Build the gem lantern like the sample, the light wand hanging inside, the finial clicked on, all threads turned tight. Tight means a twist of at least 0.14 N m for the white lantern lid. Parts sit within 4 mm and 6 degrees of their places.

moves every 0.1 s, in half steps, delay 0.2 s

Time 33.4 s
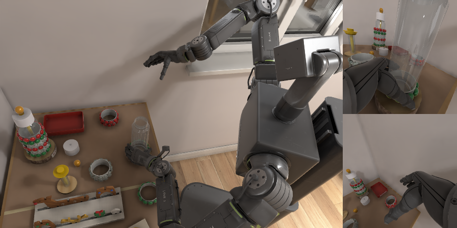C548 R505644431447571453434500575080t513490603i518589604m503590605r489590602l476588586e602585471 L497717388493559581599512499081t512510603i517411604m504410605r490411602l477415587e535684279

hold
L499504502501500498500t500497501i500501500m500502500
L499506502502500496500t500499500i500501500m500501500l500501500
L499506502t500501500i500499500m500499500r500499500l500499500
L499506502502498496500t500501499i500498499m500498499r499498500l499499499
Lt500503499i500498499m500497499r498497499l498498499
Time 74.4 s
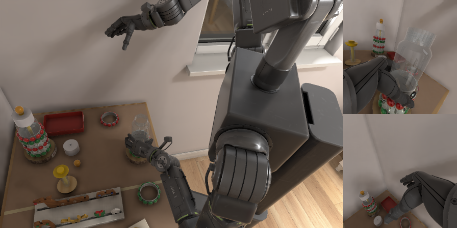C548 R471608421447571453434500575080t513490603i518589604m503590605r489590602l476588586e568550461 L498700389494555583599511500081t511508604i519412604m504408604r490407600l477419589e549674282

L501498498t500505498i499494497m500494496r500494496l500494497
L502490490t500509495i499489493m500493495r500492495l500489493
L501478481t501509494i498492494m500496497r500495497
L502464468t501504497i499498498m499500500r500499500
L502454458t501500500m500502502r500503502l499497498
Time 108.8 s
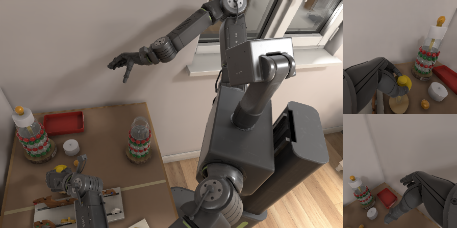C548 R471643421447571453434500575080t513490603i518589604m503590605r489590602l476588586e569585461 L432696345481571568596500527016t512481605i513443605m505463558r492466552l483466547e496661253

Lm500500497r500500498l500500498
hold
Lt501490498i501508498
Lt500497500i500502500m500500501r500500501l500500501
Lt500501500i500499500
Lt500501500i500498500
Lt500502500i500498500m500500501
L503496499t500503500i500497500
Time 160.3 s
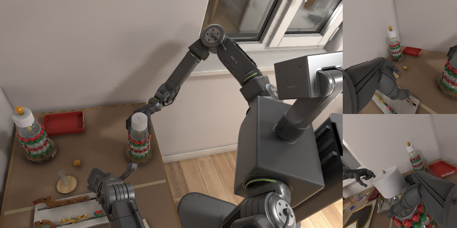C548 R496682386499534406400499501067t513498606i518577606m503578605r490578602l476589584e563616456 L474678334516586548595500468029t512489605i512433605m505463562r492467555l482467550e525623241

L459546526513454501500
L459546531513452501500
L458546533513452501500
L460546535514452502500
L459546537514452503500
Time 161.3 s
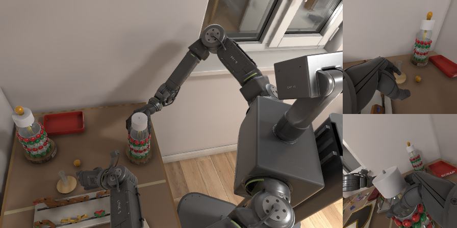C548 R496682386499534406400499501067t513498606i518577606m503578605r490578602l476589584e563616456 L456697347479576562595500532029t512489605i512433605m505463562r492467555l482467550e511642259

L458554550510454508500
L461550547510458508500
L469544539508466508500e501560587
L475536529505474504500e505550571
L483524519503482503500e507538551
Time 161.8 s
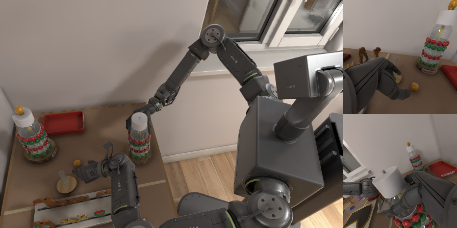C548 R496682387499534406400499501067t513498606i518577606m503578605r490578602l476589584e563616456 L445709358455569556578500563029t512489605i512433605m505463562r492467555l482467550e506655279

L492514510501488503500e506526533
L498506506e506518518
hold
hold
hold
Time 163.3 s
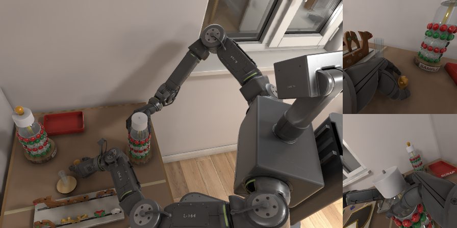C548 R496682387499534406400499501066t513498606i518577606m503578605r490578602l476589584e563616456 L436723367447567552571500571029t512489605i512433605m505463562r492467555l482467550e512671299

Lt500494500i500505500
Li500505500
Lt500495500i500505500
Lt500496500i500506500
Lt500496500i500506500
Lt500496500i500506500
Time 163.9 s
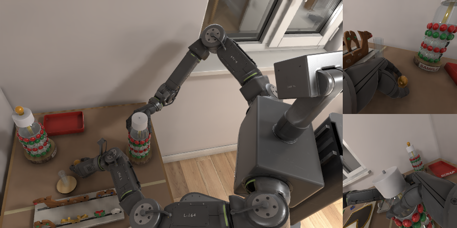C548 R496682387499534406400499501067t512497605i517576606m504577606r490578602l476589584e563616456 L436723367447567552571500571021t513484605i513438605m505463562r492467555l482467550e512671299

Lt500496500i500506500
Lt500495500i500506500
Lt500494499i501507498
Lt501481494i503519493m500500498r500499498l501500498
Lt503469487i506529485m500500497r500500497
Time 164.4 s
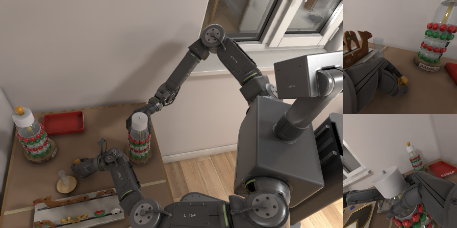C548 R496682387499534406400499501067t512497605i517576606m504577606r490578602l476589584e563616456 L436723367447567552571500571013t513480605i512445606m505463562r492467555l482467550e512671299

Rt501513502 Lt504465484i506532483
Lt504465484i507533482m500500497r500500498l501500498
Lm500500497r500500498
Lr500500498l500500498
Lt505466484m500500497r500500498l500500498
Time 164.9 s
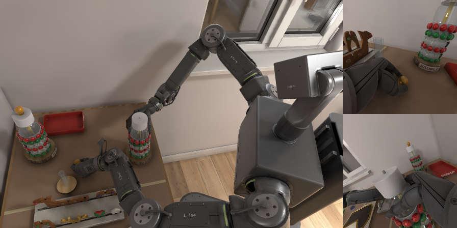C548 R496682387499534406400499501066t512498606i517576606m504577606r490578602l476589584e563616456 L436723367447567552571500571010t513477604i513447605m505463560r492467553l482467548e512671299

hold
Lm500500498r500500498l500500498
L501492498m500500498r500499498
L501478498
L504456500501502498500
L511430500501506498500m500499498r500499499l500499499
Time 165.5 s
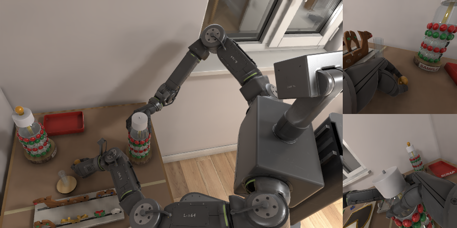C548 R496682387499534406400499501066t512498606i517576606m504577606r490578602l476589584e563616456 L436723367447567552571500571010t513477604i513447605m506463555r492466549l482467545e512671299

L523406503500514500500e480460455
L537390509502522501500e480452444
L553386513502530501500e481448440
L564386518500534500500r499499499l500499499e485450442
L571388521500538500500e487448447
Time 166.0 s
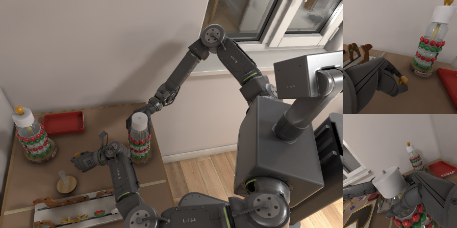C548 R496682387499534406400499501066t512498606i517576606m504577606r490578602l476589584e563616456 L438711368450567555574500568010t513477604i513447605m506462552r492465548l482466544e509665292

L577392523500540500500
L580394522500540500500
L583396524500542500500
L585400524500542500500e495452470
L588402528500544500500e495446476
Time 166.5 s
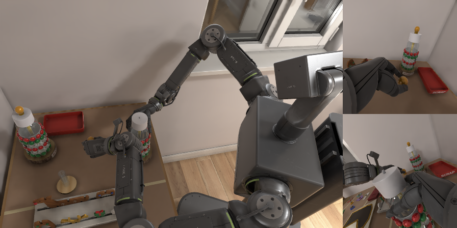C548 R496682387499534406400499501066t512498606i517576606m504577606r490578602l476589584e563616456 L454685373467567566589500545010t513477604i513447605m506462552r491464547l481465543e506655281

L590404528501542498500e495446481
L594406530501542498500e496452490
L597412531501540498500e495454496
L602418531500540500500e495454502
L602434531500536500500
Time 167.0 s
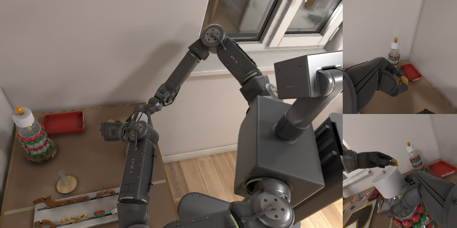C548 R496682387499534406400499501066t512498606i517576606m504577606r490578602l476589584e563616456 L473665379488567573599500516010t513477604i513447605m506462552r491464547l481465543e505644276

L596458531500530500500
L578488526501524498500
L551512517501518498500
L529524508
L513520501500506500500
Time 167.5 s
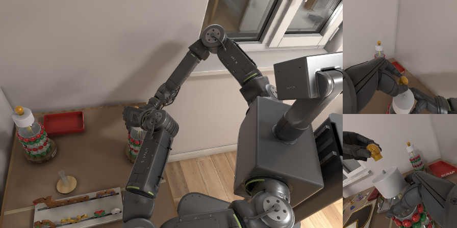C548 R496682387499534406400499501066t512498606i517576606m504577606r490578602l476589584e563617456 L493653386505567574600500493010t513477604i513447605m506462552r491464547l481465543e504638278

L504512500502504501500
L503504499
hold
hold
hold
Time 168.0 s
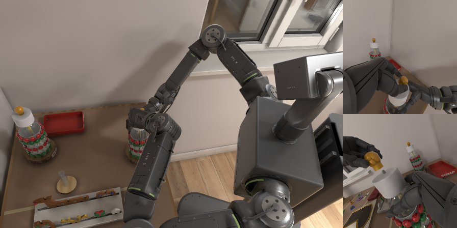C548 R496682387499534406400499501066t512498606i517576606m504577606r490578602l476589584e563617456 L497656387510567574599500487010t513477604i513447605m506462552r491464547l481465543e504641278

L499500497
L495504496
L493506495
L493508495
Ri500488500m499495499r500498500 L495508496
L499508497
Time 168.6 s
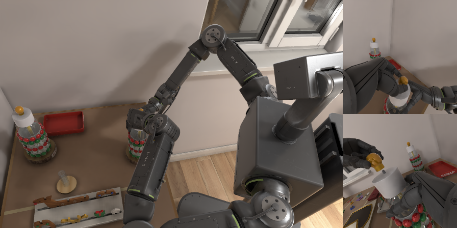C548 R496682387499534406400499501066t512498606i517576606m504577606r490578602l476589584e563617456 L496657386510567574599500487010t513477604i513447605m506462552r491464547l481465543e504641277

L501508498
L501508498
L501508498
L501506498
hold
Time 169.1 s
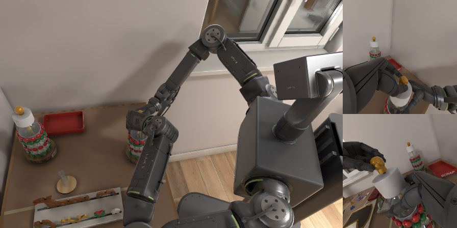C548 R496682387499534406400499501066t512498606i518576606m503577605r490578602l476589584e563617456 L495659386510566574599500487010t513477604i513447605m506462552r491464547l481465543e505642277

hold
hold
L503502499
L503506499
L503508499e501500498
L503510499
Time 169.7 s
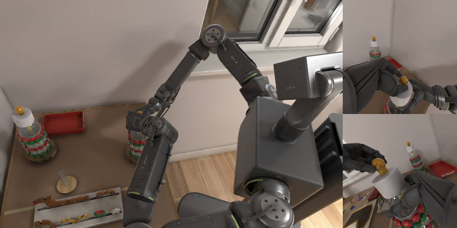C548 R496682387499534406400499501066t512498606i518576606m503577605r490578602l476589584e563617456 L495660386510566574599500487010t513477604i513447605m506462552r491464547l481465543e505643276

L500512500
L500514500
L500514500498500499500
L502514501
hold
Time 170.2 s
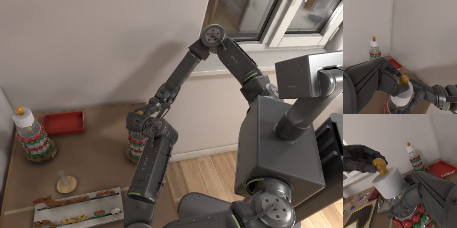C548 R496682387499534406400499501066t512498605i518576606m503577605r490578602l476589584e563616456 L495661386510566574599500487010t516477604i513447605m506462552r491464547l481465543e505643276

L502512501t498466484
hold
hold
L500500500500500500500
Lt497466484
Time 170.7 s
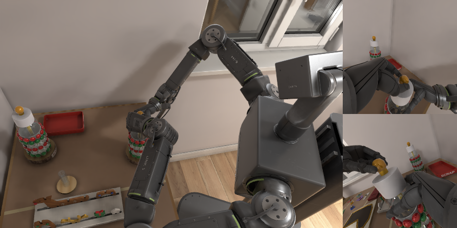C548 R496682387499534406400499501066t512498605i518576606m503577605r490578602l476589584e563616456 L495661386509566574599501487010t517477604i513447605m506462552r491464547l481465543e505643276

hold
hold
hold
hold
L501498498500500500500
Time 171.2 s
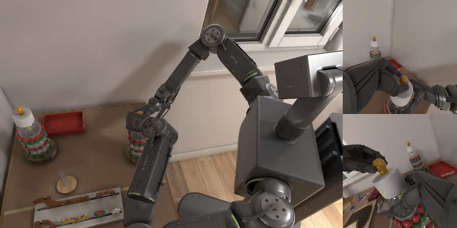C548 R496682387499534406400499501066t512498605i518576606m503577605r490578602l476589584e563616456 L495660386509566574599501487010t515477604i513447605m506462552r491464547l481465543e505643276

hold
hold
hold
L503498499
hold
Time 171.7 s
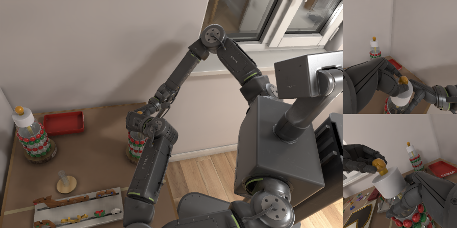C548 R496682386499534406400499501066t512498606i518576606m503577605r490578602l476589584e563616456 L495660386509566574599501487010t514477604i513447605m506462552r491464547l481465543e505643276

hold
hold
hold
Rt500506501i500494500m500498500r499499500 L503508499t499481494i503518493
Rt501500500i500499500m500499500r500499500 L503516499498500499500t501500500i500501500
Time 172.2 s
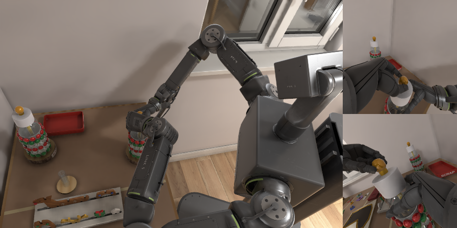C548 R496682386499534406400499501066t512498606i518576606m503577605r490578602l476589584e563616456 L495660386509566574599501487010t514477604i513447605m506462552r491464547l481465543e505643276

Rt500499500i500501500m500501500r500501500l500501499 L503518499t500501500i500499500
Rt500499500i500502500m500502500r500502500l500502499 L500516500499500497500t499501500i500498500
Rt500499500i500502500m500503500r500503500l500503498 L500508500t498501500i500498500
R502498501t500499499i500502500m500503500r500504500l500503498 L503498499t499502500i500497500
R502496512t500490495i500509499m500512499r500511499l500507494 L503488493t499506500i500492500m500501504r500502502l500500501
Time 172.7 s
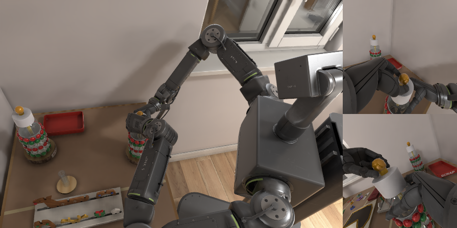C548 R496682387499534406400499501071t512495605i518579605m503579605r490579602l476591583e563616456 L495663386510567574599500487014t514480605i513445605m506462552r491464547l481465543e505644276

R503492525t500482491i500517495m500515497r500516496l499510491 L502480486t499508500i500491500m500501505r500502505l501502505
R501488544t500487494i500514496r499514496l499507494 L499470476t499506500m500500505r500501504l500501503
R502484559t500495498r499507497l500503498 L499458471i500496500m500500505l501502503
R502482568t500503501i500502499m501502499l501498502 L498442478m500500505r500500502l500500503
R502478568502502501500t501504502l501497503 L499426491l501500503e497450497
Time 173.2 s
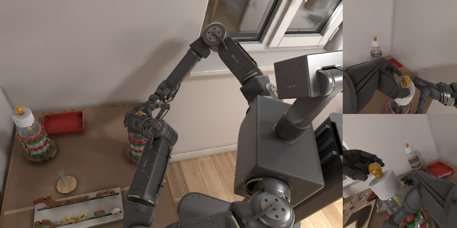C548 R496681392499534406400500501080t512480598i518595601m503594603r490596599l475601575e564615457 L495659384510566574599500487026t513487605i513435605m506463557r491466551l482467546e505643275

R505462561511508500500l500497503e533454503 L503422510
R509440551522516498500l500498502e553434502 L506426522r500500502
R511424537531524498500l500497502e569418500 L506440522t500499500m500500501l500500501
R513418525535528495500l500497503e579422498 L506454518500500500500
R517418518537530494500t499500500e580428494 L504470510r500500502
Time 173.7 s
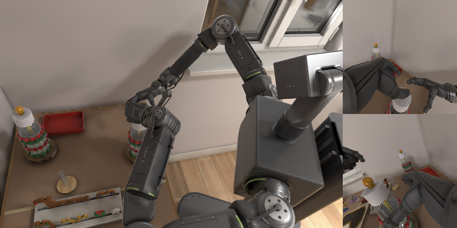C548 R496673405494541409400500507080t513484600i518595601m504595602r489596598l476597579e571607458 L494645384510567574599499487027t512488605i513434605m506463562r491466554l482467549e505633275

R518422514535528493500e580440494
R524438514534526492500 L502494501
R531460515529522492500
R531488513523516492500
R525506513516512493500
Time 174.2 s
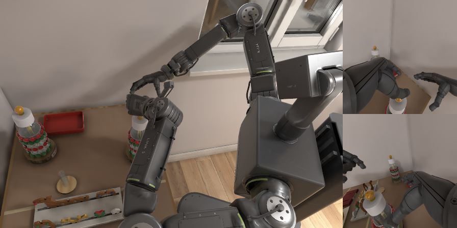C548 R499659410480561424403500526080t512484600i518595601m504596602r489596598l476594582e589593458 L495640386510567574599499487026t513487605i513434605m506463562r491466556l482467550e504629278

R515512511510508496500
hold
R504502500
L502498496
R503498499
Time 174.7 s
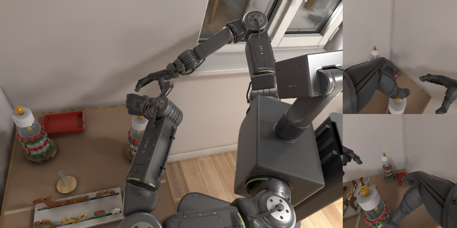C548 R503659413476571433406500534080t512484600i518595601m504596602r489596598l476594582e599603465 L495640387510567574599499487026t513487605i513434605m506463562r491466556l482467550e504630278

hold
hold
hold
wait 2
L502498496
hold
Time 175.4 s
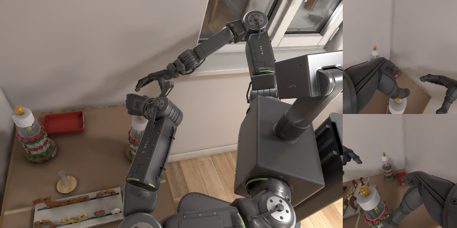C548 R503659413476571434406500534080t512484600i518595601m504595602r489596598l476594582e599603465 L495640386510567574599499487026t513487605i513434605m506463562r491466556l482467550e504629278

hold
L506522496t500504500i500496500
L508546497
L512576496
L512590498
L510582497
L506560496
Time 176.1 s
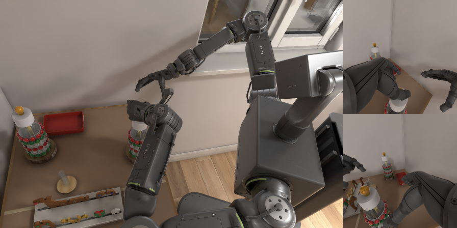C548 R503659413476571434406500534080t512484600i518595601m504595602r489596598l476594582e599603465 L496648386510567574599499487031t512490605i513431605m506463562r491466556l482467550e504634277

L503538497
L503524497
L503514499
hold
L501500498
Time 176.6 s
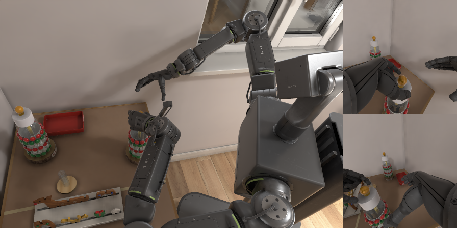C548 R503659413476571434406500534080t512484600i518595601m504595602r489596598l476594582e599603465 L497660386510567574599499487031t512491605i513431605m506463562r491466556l482467550e505642277

Lt500497500i500503500
Lt500494500i500505500
Li500505500
Lt500495500i500505500
Lt500495500i500505500
Li500505500
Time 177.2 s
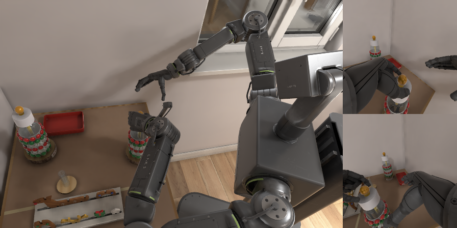C548 R503659413476571434406500534080t512484600i518595601m504595602r489596598l476594582e599603465 L497660386510567574599499487024t512486605i513435605m506463562r491466556l482467550e505643277

Lt500495500i500505500
Lt500495500i500505500
Lt500495500i500505500
Lt500495500i500506500
Lt500499500i500502500
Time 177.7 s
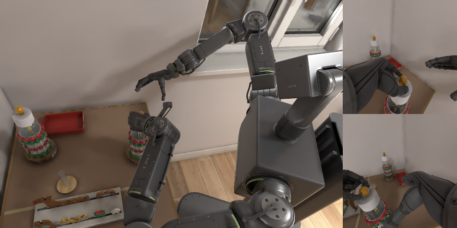C548 R503659413476571434406500534080t512484600i518595601m504596602r489596598l476594582e599603465 L497660386510567574599499487014t513479605i513442605m506463562r491466556l482467550e505643277

Lt500495498i501506498m500500499r500500499
Lt501490497i502510497m500500497r500500497l500500498
Lt501487496i502512496l501500498
Lm500500497
Li501512497m500500497r500500498l501499498
Lr500500498
Lm500500497r500500498l500500498
Lr500500498l500500498
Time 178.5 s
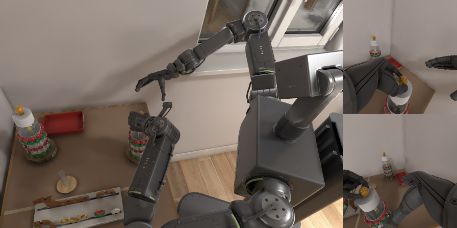C548 R503659413476571434406500534080t512484600i518595601m504595602r489596598l476594582e599603465 L497660386510567574599499487011t513477604i513444605m506463558r491466552l482466547e505643277

hold
Lm500500498r500500498l500500498
Lt501494499i501506499m500500499r500500499l500500499
Lt500501500i500501500m500500501r500500501l500500501
Li500499500
Lt500502500i500499500m500500501
Lt500502500i500498500
Lt500503500i500497500
Lt500508500i500492500m500500502r500500502l500500501
Lt500508500i500492500m500500504
Lm499500505l500500501
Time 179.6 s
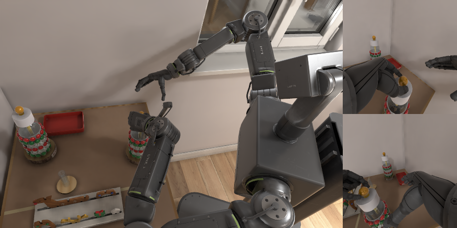C548 R503659413476571434406500534080t512484600i518595601m504595602r489596598l476594582e599603465 L497660386510567574599499487016t512480604i512441606m506463556r492466551l482466546e505643277

Lr500500502l500500501
Lm500500503l500500501
Lr500500502l500500501
L500494494m500500501r500500502l501501503
L499484487
L499470476l501500501
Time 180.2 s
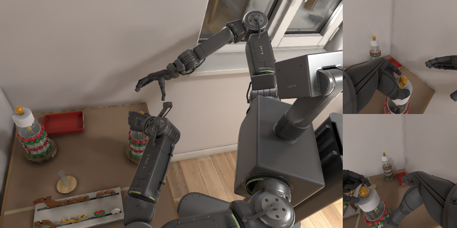C548 R503659413476571434406500534080t512484600i518595601m504595602r489596598l476594582e599603465 L497660386510567574599499487027t512488604i512434606m505463562r492466554l481466548e505643277

L499458465
L498446447e512462449
L492434425l500501500
L490426409
L489422400
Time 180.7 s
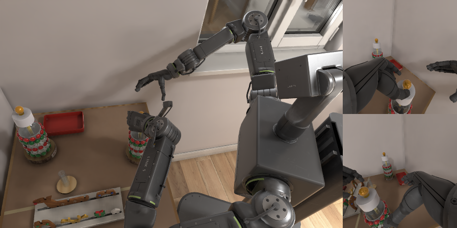C548 R503659413476571433406500534080t512484600i518595601m504596602r489596598l476594582e599603465 L496655382510567574599499487027t512488604i512434606m505463562r492466556l482467550e506639272

L491428406
L493440422
L496458446
L499476471
hold
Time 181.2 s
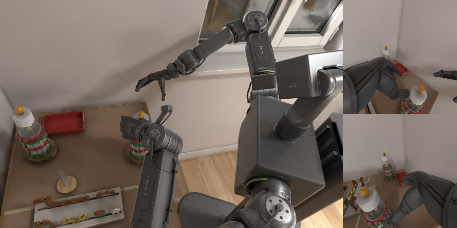C548 R503659413476571434406500534080t512484600i518595601m504595602r489596598l476594582e599603465 L494639362510567574599500487027t512488604i512434606m505463562r492467556l482468550e514631254

hold
hold
hold
hold
hold
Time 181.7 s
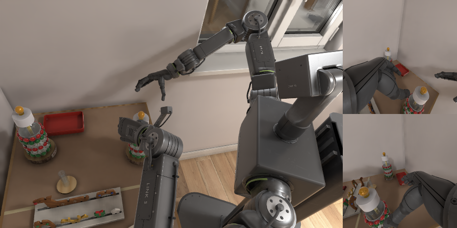C548 R503659413476571434406500534080t512484600i518595601m504595602r489596598l476594582e599603465 L493636359510567574599499487027t512488604i512434606m505463562r492467556l482468550e516630251

hold
L501500498
hold
hold
hold
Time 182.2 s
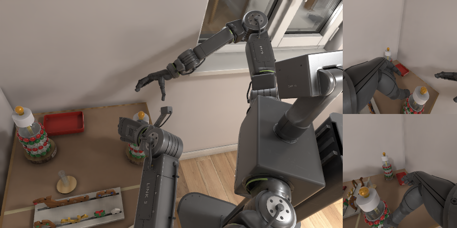C548 R503659413476571434406500534080t512484600i518595601m504595602r489596598l476594582e599603465 L493636359510567574599499487027t512488604i512434606m505463562r492467556l482468550e516630251

done
